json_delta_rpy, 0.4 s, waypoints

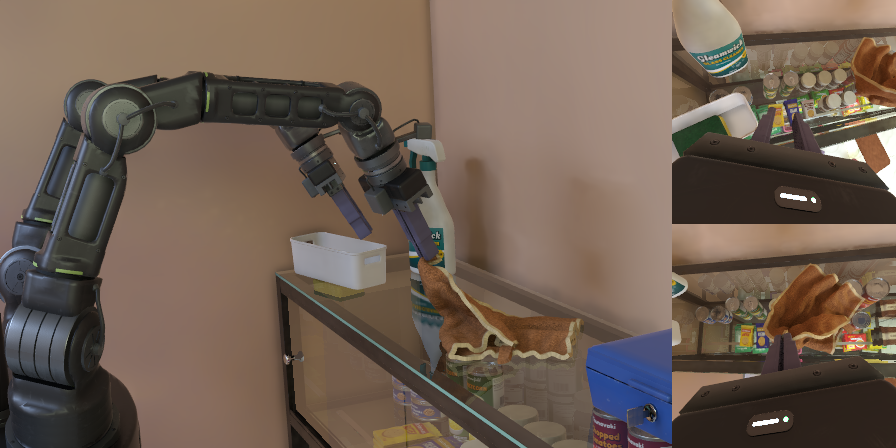R 632 -166 145, 45 10 -89, 20 -98 -1, 3. L 643 131 126, 45 -25 -86, -40 -91 5, 30. Camera -9 -1569 490, 33 93 -19, 94 -34 -6

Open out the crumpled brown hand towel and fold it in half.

{"right": {"position": {"x": -102.0, "y": -31.8, "z": -1.5}, "rotation": {"roll": -1.5, "pitch": 4.9, "yaw": -8.1}, "grip": 0.04}, "left": {"position": {"x": 0.2, "y": -69.5, "z": -1.6}, "rotation": {"roll": -0.1, "pitch": -4.0, "yaw": -16.9}}}
